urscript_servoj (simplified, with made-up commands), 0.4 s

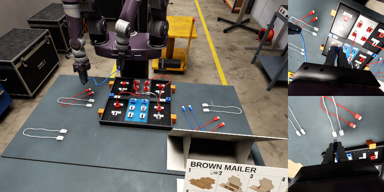R joints 7 20 10 140 -97 0 9, 341 -223 177, 16 -1 -99, -98 15 -16, 14. L joints -31 5 20 116 16 38 30, 318 -8 273, -5 -17 -98, -20 97 -16, 14. Torso joints 768. Base. Camera 1129 198 837, -72 -7 -69, -9 100 0
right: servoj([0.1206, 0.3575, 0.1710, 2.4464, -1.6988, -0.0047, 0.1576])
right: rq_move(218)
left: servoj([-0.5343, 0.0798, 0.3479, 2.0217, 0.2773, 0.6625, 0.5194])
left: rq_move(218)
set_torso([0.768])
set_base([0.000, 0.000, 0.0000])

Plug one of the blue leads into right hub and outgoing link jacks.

right: servoj([0.1503, 0.3105, 0.1424, 2.4659, -1.6696, -0.2837, 0.1798])
right: rq_move(253)
left: servoj([-0.3689, -0.0005, 0.3519, 2.1621, -0.1657, 0.4185, 0.4865])
left: rq_move(255)
set_torso([0.766])
set_base([0.000, 0.000, -0.0001])
